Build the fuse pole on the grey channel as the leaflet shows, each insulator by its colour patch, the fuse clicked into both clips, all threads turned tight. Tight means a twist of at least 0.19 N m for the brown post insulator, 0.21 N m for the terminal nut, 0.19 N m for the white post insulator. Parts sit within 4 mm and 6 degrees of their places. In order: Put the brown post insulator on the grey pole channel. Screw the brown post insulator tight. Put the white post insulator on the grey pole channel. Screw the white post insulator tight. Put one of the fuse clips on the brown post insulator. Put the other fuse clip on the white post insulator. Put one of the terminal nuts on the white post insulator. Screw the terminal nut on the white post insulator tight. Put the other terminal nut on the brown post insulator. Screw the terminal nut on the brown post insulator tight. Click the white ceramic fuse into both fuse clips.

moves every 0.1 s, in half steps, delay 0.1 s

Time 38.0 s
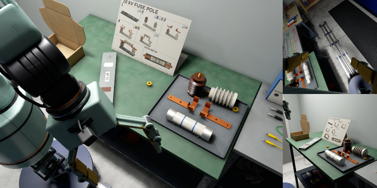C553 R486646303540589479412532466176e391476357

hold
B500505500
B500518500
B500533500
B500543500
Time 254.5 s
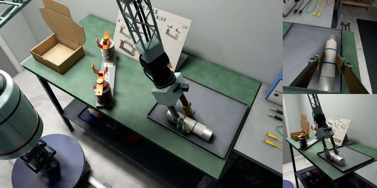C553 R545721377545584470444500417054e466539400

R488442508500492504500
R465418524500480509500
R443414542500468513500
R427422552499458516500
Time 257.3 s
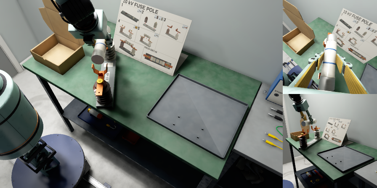C553 R448666449500585553600500499054e404485400

R493526504
R500510500500498500500
hold
hold
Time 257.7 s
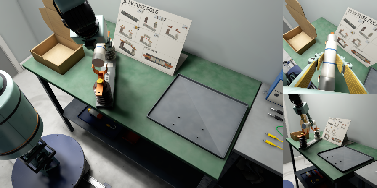C553 R447670449499585553600500501054e409488400

hold
hold
R499496498
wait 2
R500508500
R500520500
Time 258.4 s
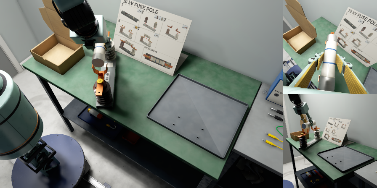C553 R447670449499585553600500501054e409488400

R500528500
R497526499
R497524499
R500522500
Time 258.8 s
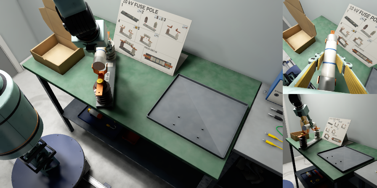C553 R447677449500584554600500501054e417492401

R499520498
R499520498
R499524498
R499526498
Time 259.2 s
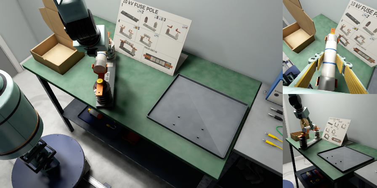C553 R447682449500585553600500501054e423496402

R500516500
hold
R499506498498500501500
hold
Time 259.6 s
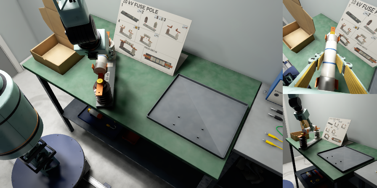C553 R447684449500584554600500501054e425498401

hold
R499502498
R499498498
R499496498
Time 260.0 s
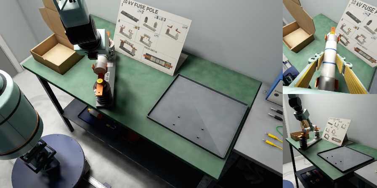C553 R447684449500584554600500501054e425498401

R499492498
hold
hold
hold
